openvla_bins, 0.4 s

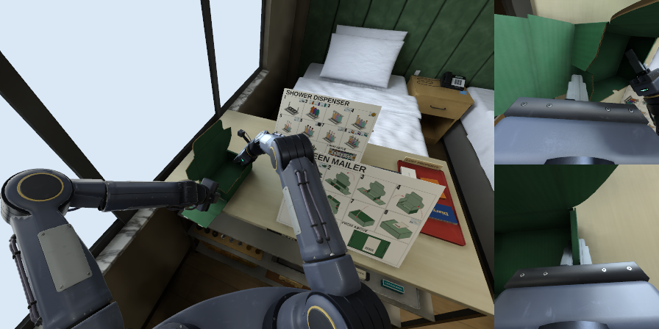R -52 -22 980, -56 31 77, 49 -63 60, 9. L -122 125 831, 28 17 94, 39 -92 5, 0. Base. Head -12 47. Camera 728, 0 -68 -73

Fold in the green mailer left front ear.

128 128 128 128 128 128 0 157 113 141 106 130 134 0 128 128 128 128 128
